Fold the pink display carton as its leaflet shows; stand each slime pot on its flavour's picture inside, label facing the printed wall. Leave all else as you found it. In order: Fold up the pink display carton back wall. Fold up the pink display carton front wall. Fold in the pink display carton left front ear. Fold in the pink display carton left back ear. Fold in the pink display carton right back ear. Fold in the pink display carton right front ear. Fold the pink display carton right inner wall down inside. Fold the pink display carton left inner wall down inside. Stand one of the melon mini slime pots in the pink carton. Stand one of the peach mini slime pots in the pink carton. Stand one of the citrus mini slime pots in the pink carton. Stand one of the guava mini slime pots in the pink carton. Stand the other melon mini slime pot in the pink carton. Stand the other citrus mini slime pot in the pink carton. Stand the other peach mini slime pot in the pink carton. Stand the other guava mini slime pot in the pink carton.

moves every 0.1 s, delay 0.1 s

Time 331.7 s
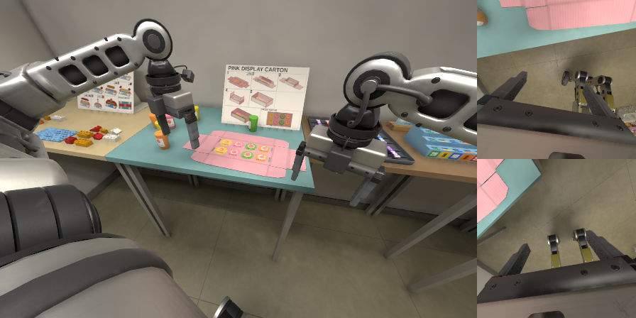C538 R546564311500600500582500443110e596520260 L461555347500600500582500443110e400523314 E535539

hold
R500498500 L500498500
R500492500e500492500 L500492500e500492500
R500484500e500483500 L500483500e500483500
R500477500e500478500 L500477500e500478500
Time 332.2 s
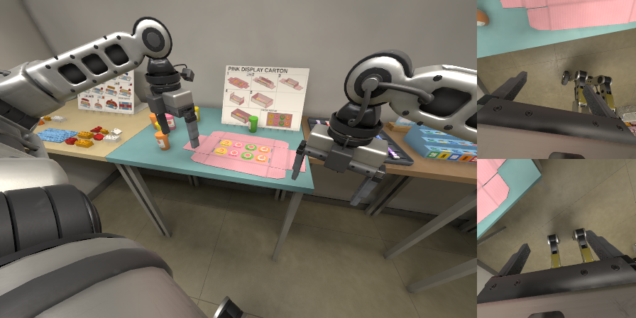C539 R546564311500600500582500443110e596520260 L461554347500600500582500443110e401524314 E535539

R500474500e499477500 L500474500e501477501
R500478500e499479500 L500479500e500480500
R500482500e500483500 L500483500e500483500
R500484500e500483500 L500483500e500483500
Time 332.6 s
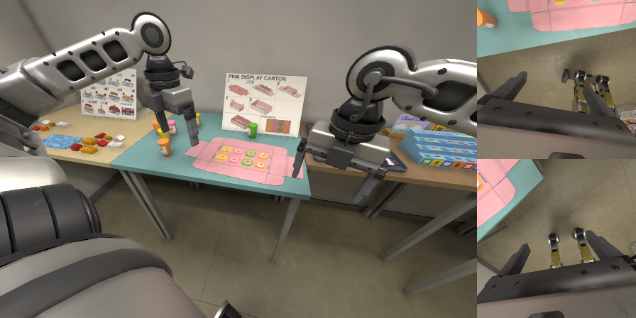C538 R546562311500600500582500443110e595519260 L461553347500600500582500443110e401523315 E535539

R500484500e500483500 L500484500e500483500
R500483500e500483500 L500483500e500483500
R500483500e500483500 L500483500e500483500
R500487500e501485500 L500487500e499485500
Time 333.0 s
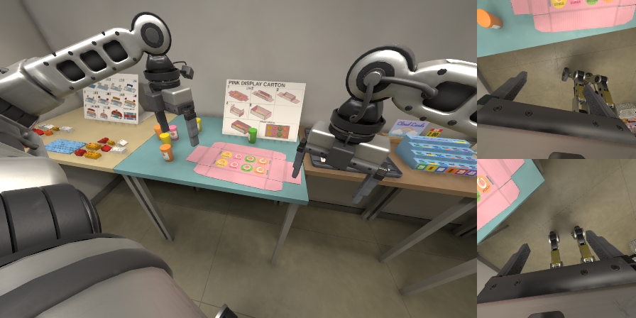C538 R546562311500600500582500443110e595518260 L461553347500600500582500443110e401522315 E535539

R500493500e501490500 L500494500e499489499
R500499500 L500499500
hold
hold
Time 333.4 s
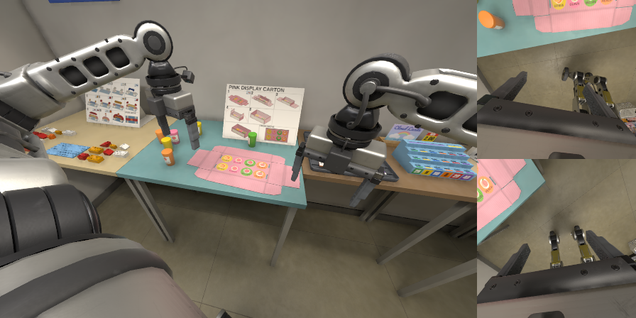C538 R546565311500600500582500443110e596520260 L461555347500600500582500443110e400523314 E535539

hold
hold
R499500500
R497500499500502502500
R493500498500504505500e502499498
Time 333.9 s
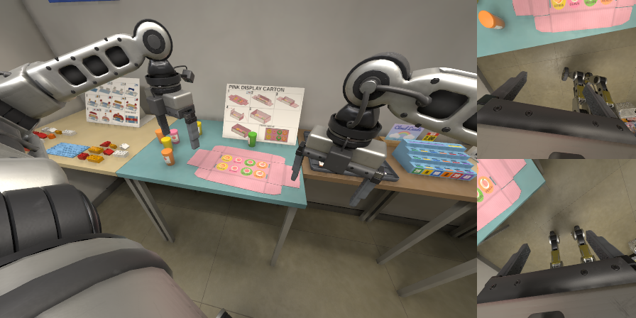C538 R546564311500600500582500443110e596520260 L461555347500600500582500443110e400523314 E535539

R488499498500505508500e503498497
R484498497499507511500e504501497
R480497496498510514500e505501496
R477495495497513516500e506498494
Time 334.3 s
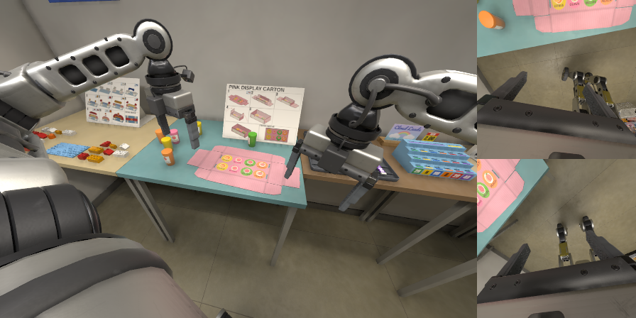C538 R540564310485599500575511435110e597520259 L461555347500600500582500443110e401523314 E535539

R473492495496515519500e507499493
R470487494494517522500e508499492
R469482494492520524500e509499491
R468477495489523526500e509500491
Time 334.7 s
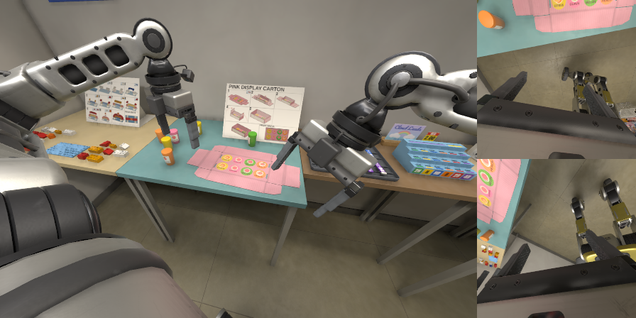C539 R528559308456590500551524417110e600519256 L461555347500600500582500443110e400523314 E535539

R468471497485525528500e510502490
R471465500482527530500e510501489
R475459503478528532500e511500487
R482454507474529534500e511502487
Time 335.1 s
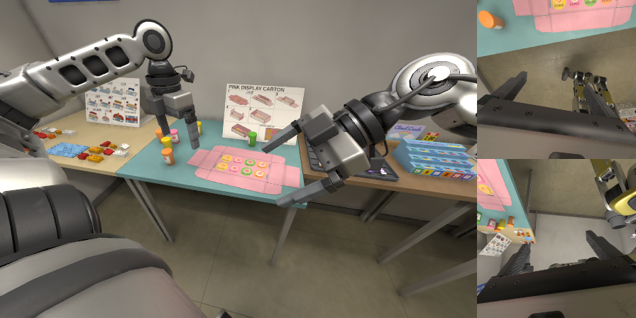C538 R514545307423563505504513401110e604519251 L461555347500600500582500443110e400523314 E535539

R489450513470530535500e512501485
R498450518467531537500e511501485
R509452523464531538500e511501484
R520456527461530540500e511501483
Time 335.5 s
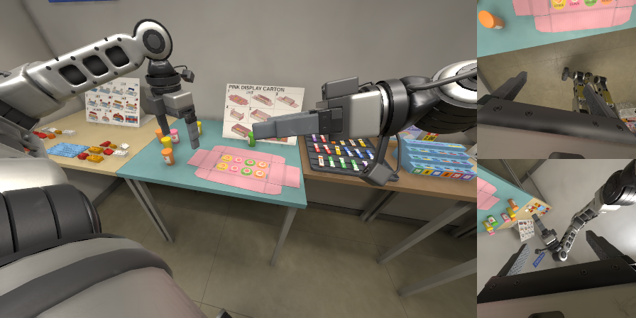C538 R511524313406522526466458416110e609519245 L461555347500600500582500443110e401523314 E535539

R530464531459529542500e510502484
R540475533457529543500
R549487532456529544500
R555500528457529544500
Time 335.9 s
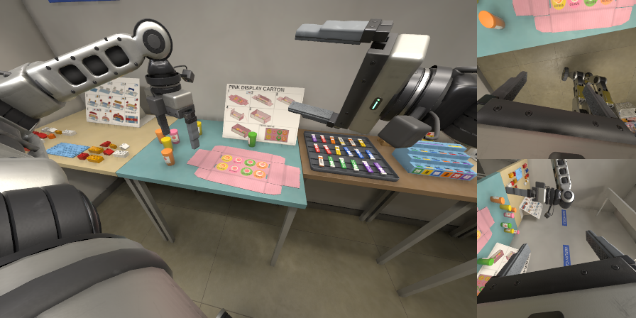C538 R529510329427494568496401486110e615519236 L461555347500600500582500443110e400523314 E535539

R558514523457529544500
R559528515458529544500
R558539505460530543500
R554548495461531541500e506502483
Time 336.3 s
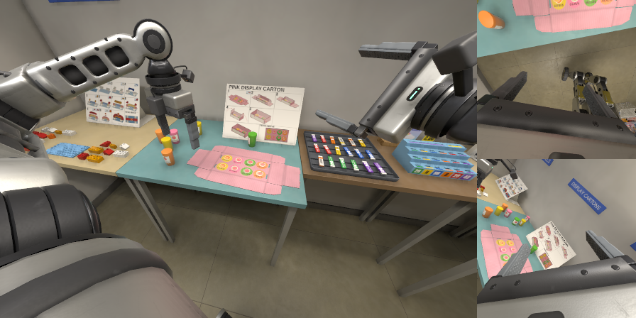C538 R552518335460506591555422530110e617519229 L461555347500600500582500443110e401523314 E535539

R548553484462531538500e505496482
R542555473463532535500e505497482
R535556463464532532500e504500484
R528554455466531528500e504499483
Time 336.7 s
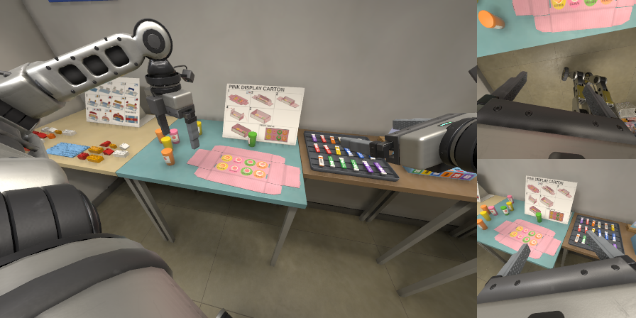C539 R572542326490547588597485519110e620520221 L461555347500600500582500443110e400523314 E535539

R521549450468530524500e503500485
R515543446469529520500
R510536444471527516500
R506529445473524513500
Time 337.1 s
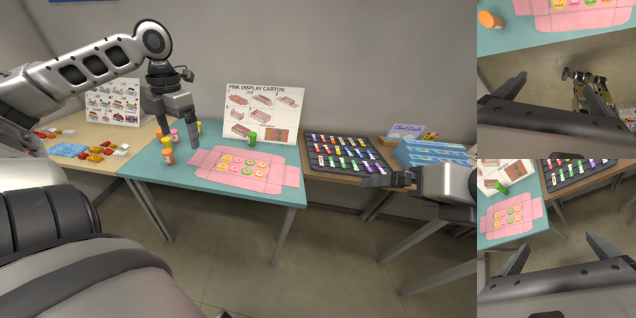C538 R581563303502582558594518472110e622521214 L461555347500600500582500443110e400523314 E535539

R503523447475522510500
R501517451477519508500
R501511456480516506500
R500508461483513504500
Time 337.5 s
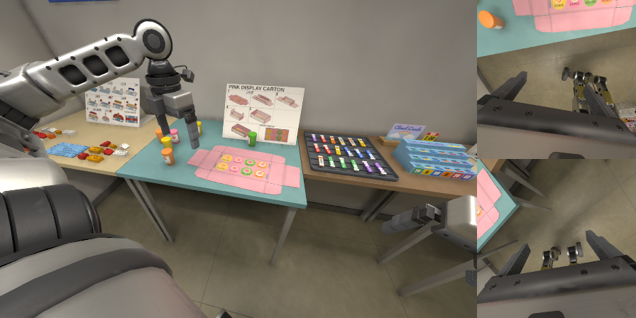C538 R582572280502597524577514437110e622521209 L461555347500600500582500443110e400523314 E535539

R499505468486511502500
R499503475488509502500
R499501482491506501500
R500500489495503500500
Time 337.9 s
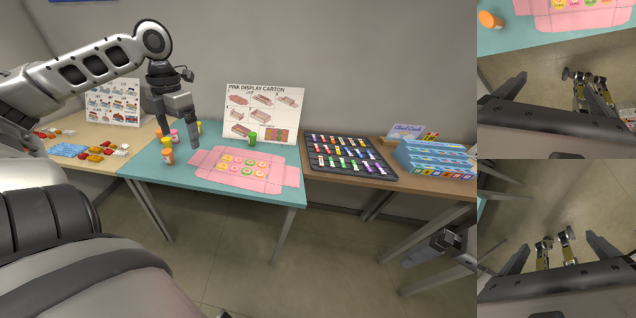C538 R582574266500600502565501424110e622521206 L461555347500600500582500443110e400523314 E535539

R500500495498501500500
hold
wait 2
B500500503
B500500511
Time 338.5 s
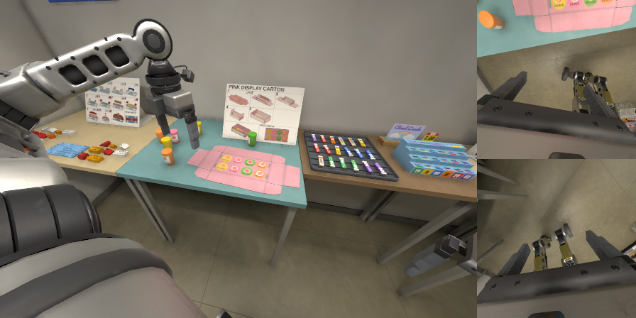C538 R582574265500600500564500423110e622521205 L461555347500600500582500443110e400523314 E535539

B500500521
R499500501 L499500500 B500500531
B500500541
B500500550
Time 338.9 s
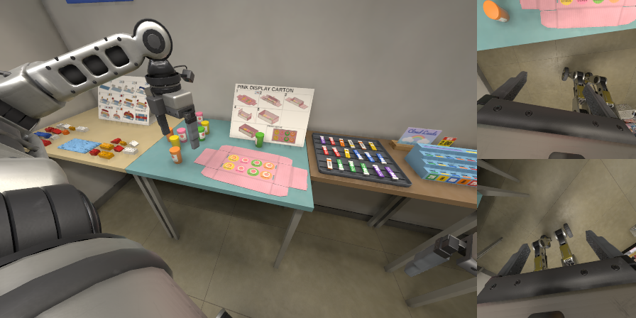C538 R582574265500600500564500423110e622521206 L461555347500600500582500443110e400523314 E535539

L499500500 B500500558
B500500565
R500500501 B500500570
B500500573
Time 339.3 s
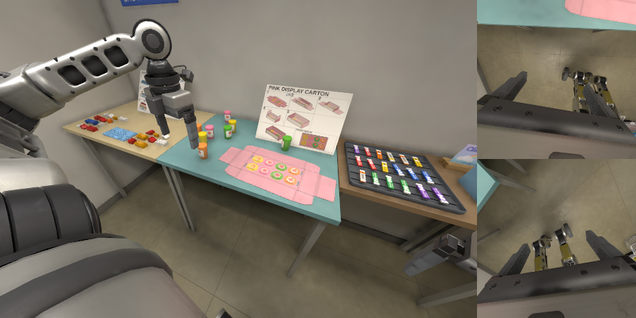C538 R581574265500600500564500423110e622521206 L460555347500600500582500443110e400523314 E535539

B500500576
B500500578
B500500577
B500500575
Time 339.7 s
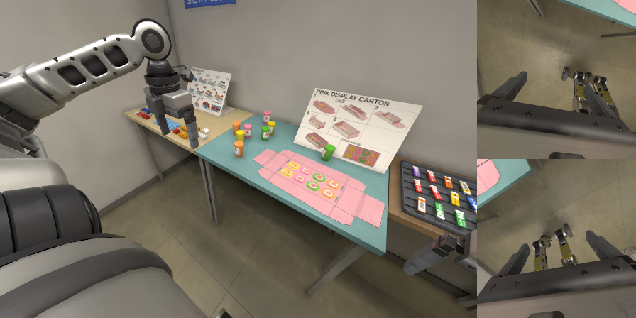C539 R582574265500600500564500423110e623521210 L461555347500600500582500443110e398523311 E535539

B500500572
B500500567
B500500561
B500500554
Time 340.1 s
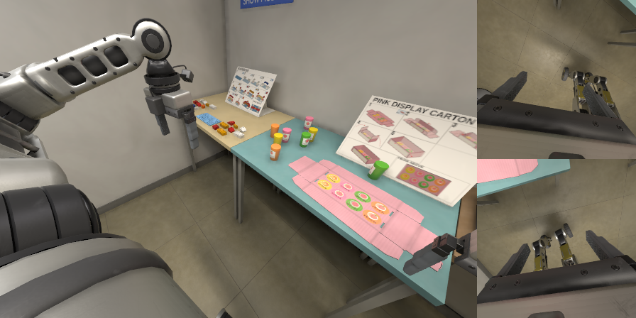C539 R582574265500600500564500423110e622521206 L461555347500600500582500443110e400523314 E535539

B500500546
R500500499 B500500537
B500500527
L501500500 B500500517
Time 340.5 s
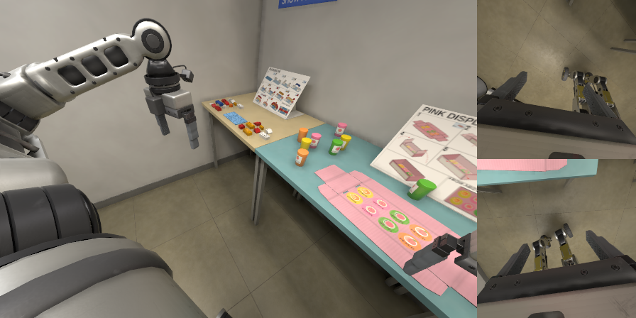C539 R582574265500600500564500423110e623521207 L461555347500600500582500443110e400523313 E535539

L502500500
B507500496
B518500488
R502501501 B530499481
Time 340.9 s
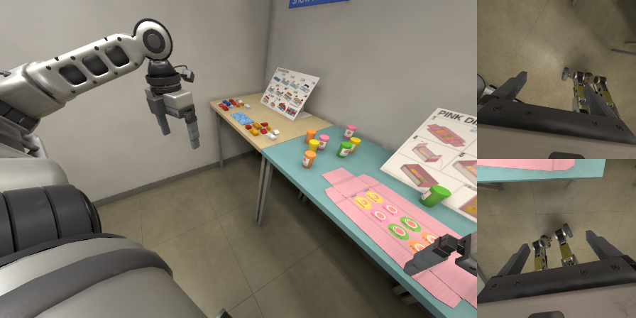C538 R582574265500600500564500423110e623521206 L461555347500600500582500443110e401523315 E535539

B541499474
B551499468
B558498464
B561498461
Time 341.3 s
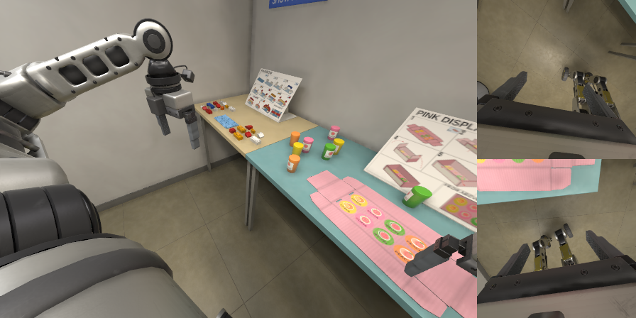C538 R582574265500600500564500423110e623521206 L461555347500600500582500443110e401523315 E535539

B562498460
R500500499 L501500500 B561498461
B557498464
B551498468
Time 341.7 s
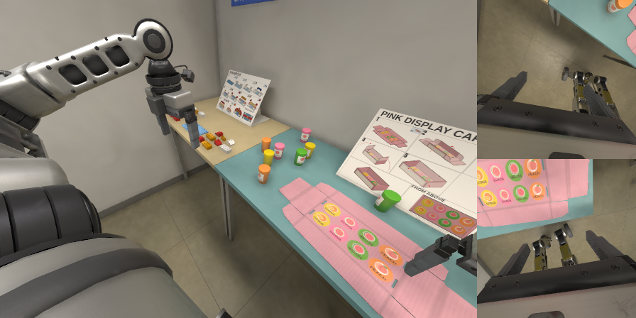C539 R582574265500600500564500423110e623521205 L461555347500600500582500443110e401522314 E535539

L499499499 B542498473
B531499479
R499499499 B519500487
L498499498 B507500495
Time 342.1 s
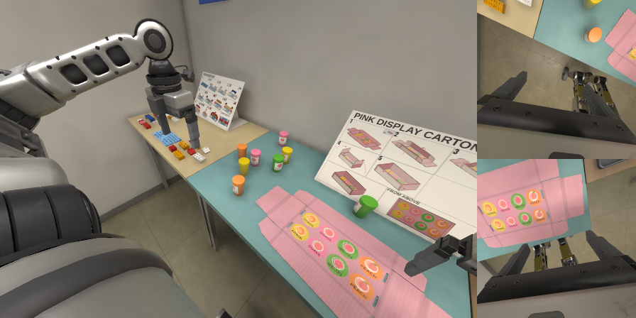C539 R582574265500600500564500423110e622521205 L461555347500600500582500443110e401522315 E535539

hold
hold
hold
hold
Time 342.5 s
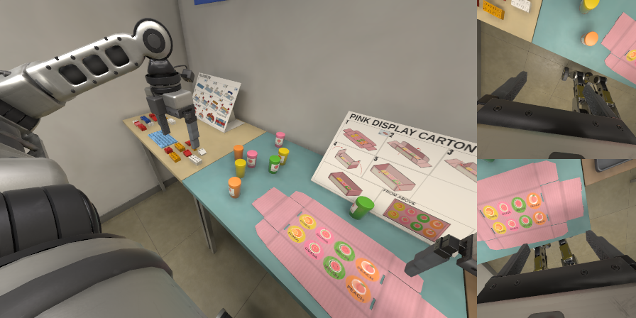C538 R582574265500600500564500423110e623521206 L461555347500600500582500443110e401523315 E535539

hold
hold
E491504
E468514
E437528
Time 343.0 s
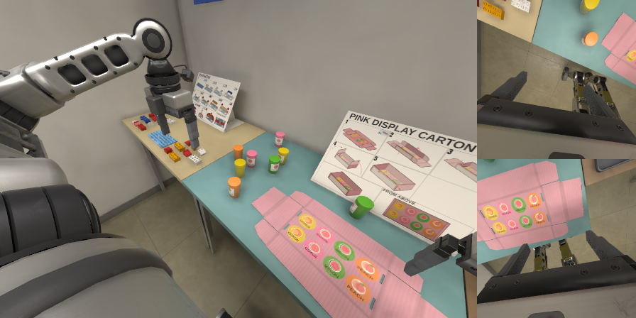C539 R581574266500600500565500424110e623521206 L460555347500600500583500444110e400522314 E535539

E412540
E405543
E419536
E449523
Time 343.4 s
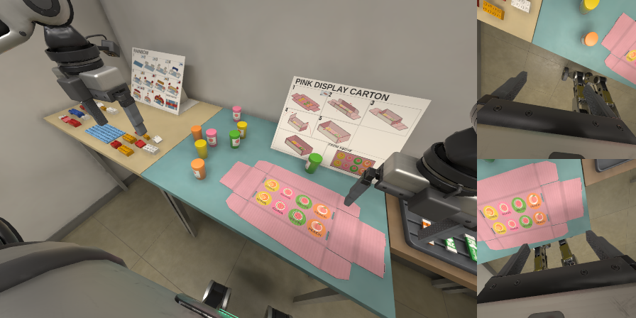C548 R564571295500600500588500452110e624518254 L422552326500600500597500477110e377520274 E513549

hold
hold
hold
hold
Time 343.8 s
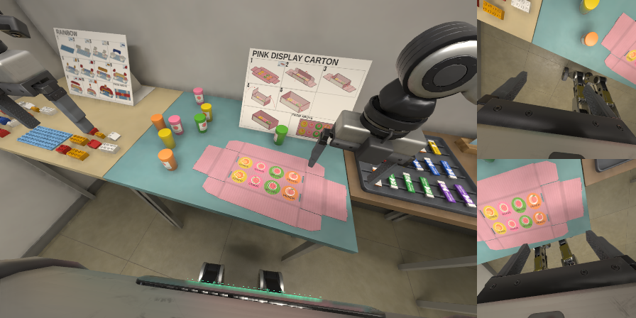C552 R556570303500600500593500463110e620517270 L411551317500600500599500490110e373519259 E506552

hold
hold
R497504511
R493509524
R490514536
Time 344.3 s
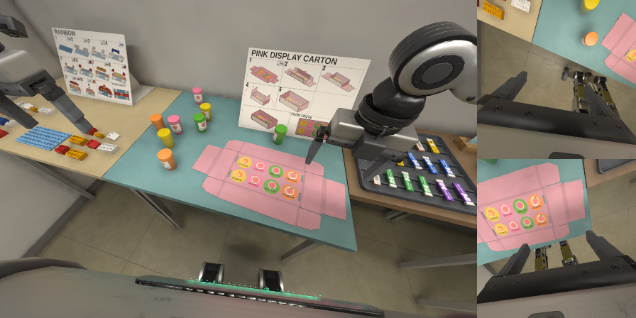C552 R555572307500600500593500464110e620518272 L411551317500600500599500490110e373519259 E506552

R488516543
R487517546
R487518546
R487520546e474506525
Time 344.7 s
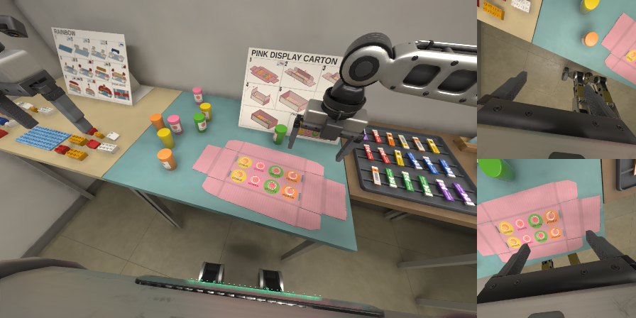C552 R550579325500600500593500464110e611521284 L411551317500600500599500490110e373519259 E506552

R488522545
R489524542
R489526539
R490528536
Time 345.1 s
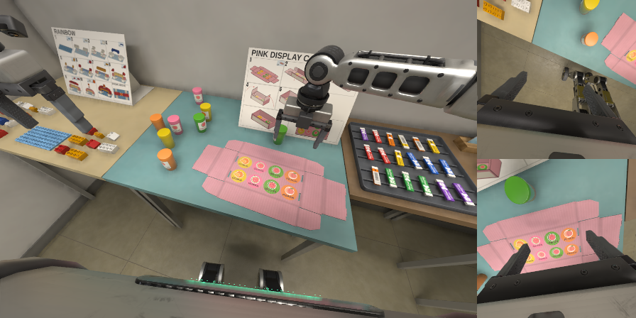C552 R544590346500600499593500464110e595527297 L411551317500600500599500490110e373519259 E506552

R491530533
R492532531
R492532528
R494526522
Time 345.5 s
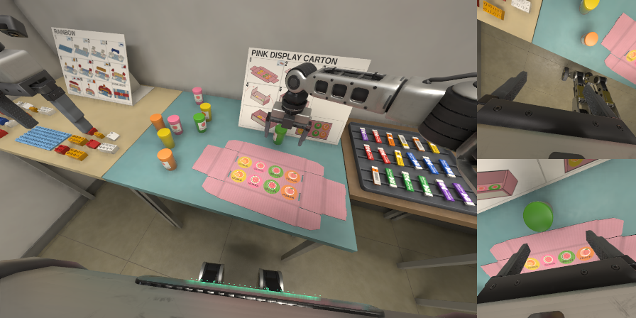C552 R541602359500600499593500464110e585533301 L411551317500600500599500490110e373519259 E506552

R496519516
R498510508
hold
hold
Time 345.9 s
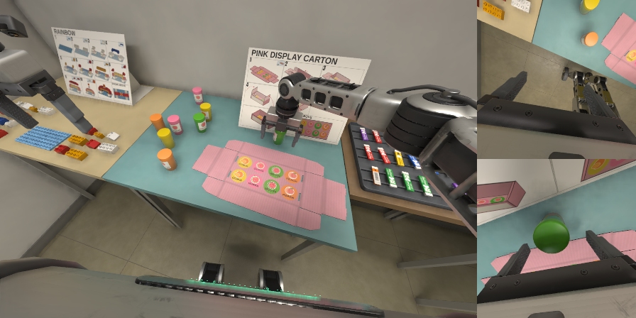C552 R539609364500600500593500464110e575538304 L411551317500600500599500490110e373519259 E506552

hold
hold
R503500494500493500496e509495498 L510505503500506500500
R507500486500487500490 L521510507500512500500
R510500481500483500500 L531515511500517500500
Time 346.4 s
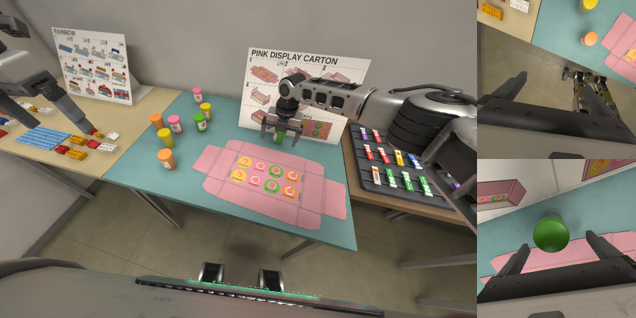C552 R540609362500600500596500471100e580537303 L414553318500600500599500484110e374516261 E506552

R510500479500481500495 L538518513500521500500
R510500478499480500500 L541520514500523500500e514484532
R511500478499480500495 L542520515500524500500
R511500478500480500500 L543521515500524499500
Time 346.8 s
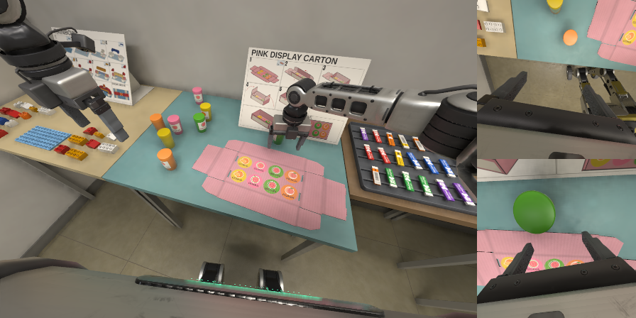C552 R544609353500600500600500499090e590536298 L430561323499600500588500453110e381508275 E506552

R510500477500480500494 L543520515501524499500
R510500477499480500500 L542520514501524499500
R510501478499480500495 L542521515500524499500
R511501478500480500500 L541523515500524500500e531496534
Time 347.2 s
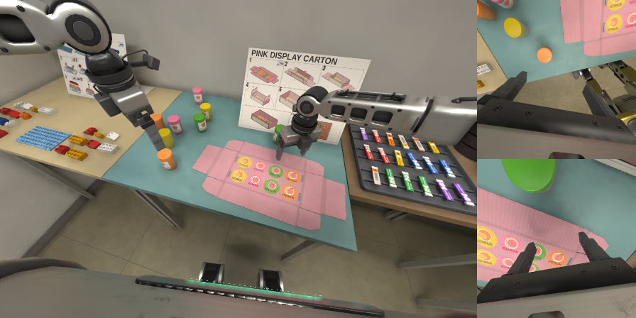C552 R548609344500600500596500527084e597535294 L447569329500600500569500427110e389505287 E506552

R511500478500480500494 L539525514501524500490e532499531
R510500478500480500500 L535527512501524499500
R509500478499480500495e515493488 L532528511500524499487
R510500478499480500500 L529529511500524500500
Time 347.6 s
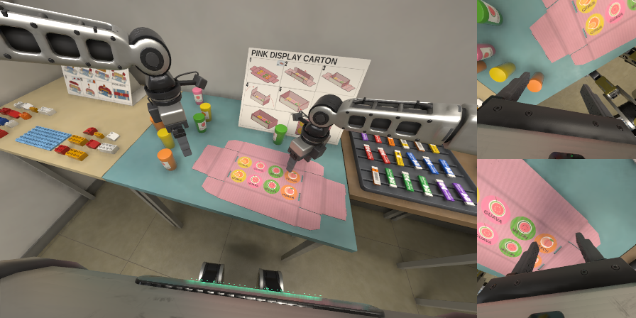C552 R553609334500600501583500555073e605534288 L464580335500600500538500407100e403505301 E506552

R511500478500480500494 L528530510501524500487
R511501477500480500500 L526532509501524499500
R510500478500480500495 L524533509500523499487e528517516
R509501479500480500500 L524533509500523500500
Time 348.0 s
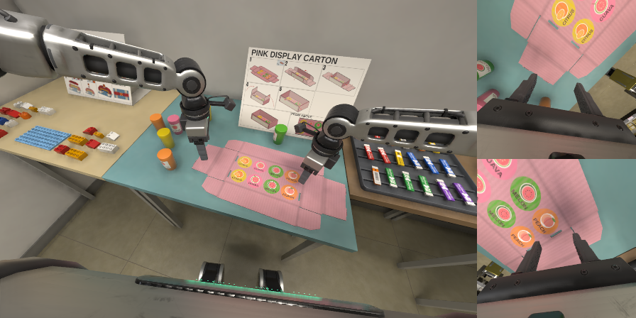C552 R558609323500600500559500581057e614531280 L478596340500600500497500400062e419514312 E506552

R509503481499481500500 L523533508501523500494
R507509485499486499500 L518531506501518499500
R505513490500492499500 L512527504500512499500
R502514494500497500500 L506523502500506500500
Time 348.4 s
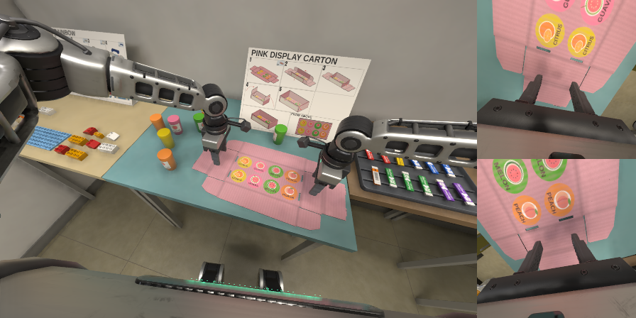C552 R561611316500600500539500592057e617532276 L486608343500600500469500405055e427521316 E506552

R501513498500499500497 L502519501
R500511500500500500497 L500513501
R500507501 L500508500
R500505501
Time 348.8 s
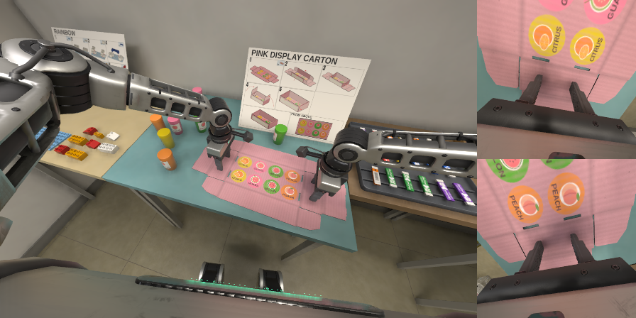C552 R562617315500600500536500593054e617534276 L488616344500600500464500407055e430527317 E506552

hold
hold
R496505496500500500500 L496505493e498498500
R493505490500499500500 L492505486500499500500
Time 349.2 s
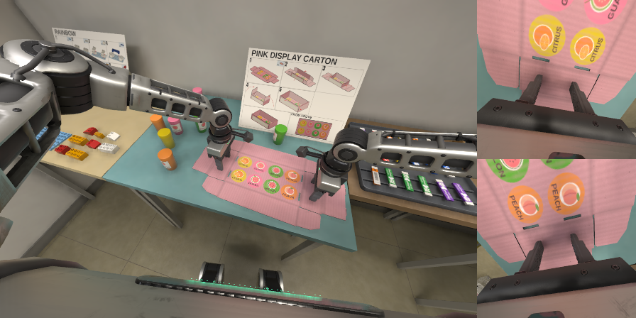C552 R562616314500600500535500593053e617534276 L487616343500600501464501407054e430526317 E506552

R489505485 L487506479499498500500
R487505481500499500500 L485506476499497500500
R486505481500498500500 L484506475
R487505481e496502504 L485505476500498500500
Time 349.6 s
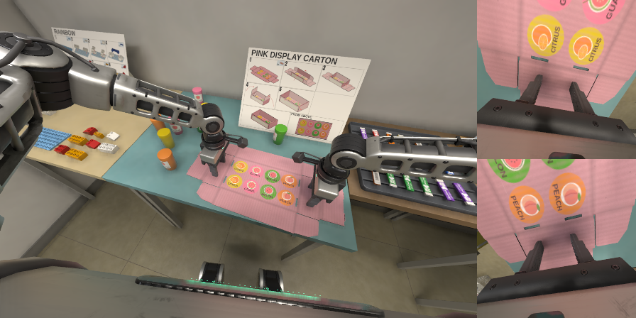C552 R558616309500600500533500594053e617535276 L483616336500600500466500406054e425525316 E506552

R488505483500499500500 L486506478
R491504486500499500500 L488505482500498500500
R494501490 L492501488
R497496496 L496496494
